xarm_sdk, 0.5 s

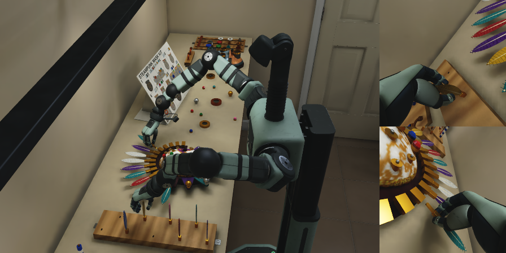R 544 -283 60, 1 4 -100, 66 75 3, 4, tips 13 31 105, 20 48 105, 4 47 105, -9 36 47. L 528 149 105, 0 0 -100, -99 16 0, 20, tips 13 -23 105, 18 -57 105, 3 -55 105, -11 -55 103. Base. Camera 314 1204 1249, 3 -81 -59, -100 -2 -1
right.set_servo_cartesian([544.2, -282.9, 60.4, 178.2, -1.0, 138.5])
right.set_gripper_position(43)
right.move_thumb(12.8, 30.7, 104.7)
right.move_index(19.8, 48.1, 105.1)
right.move_middle(4.4, 46.8, 105.1)
right.move_ring(-8.5, 36.0, 47.0)
left.set_servo_cartesian([527.7, 149.3, 104.9, -179.8, -0.1, -99.0])
left.set_gripper_position(212)
left.move_thumb(12.6, -23.0, 104.5)
left.move_index(17.5, -56.5, 105.2)
left.move_middle(3.3, -55.0, 105.5)
left.move_ring(-10.8, -55.4, 102.5)
base.move(0.0, 0.0, 0.0)

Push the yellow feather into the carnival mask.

right.set_servo_cartesian([536.7, -277.1, 60.4, 178.8, -0.5, 142.3])
right.set_gripper_position(0)
right.move_thumb(13.9, 46.9, 98.6)
right.move_index(18.2, 41.4, 102.6)
right.move_middle(4.8, 37.9, 100.6)
right.move_ring(-8.5, 36.0, 46.9)
left.set_servo_cartesian([527.6, 149.2, 104.9, -179.8, -0.2, -99.0])
left.set_gripper_position(43)
left.move_thumb(12.7, -31.2, 104.5)
left.move_index(17.5, -48.2, 105.2)
left.move_middle(3.3, -44.3, 105.6)
left.move_ring(-10.8, -44.5, 102.6)
base.move(-0.1, -0.1, 0.0)
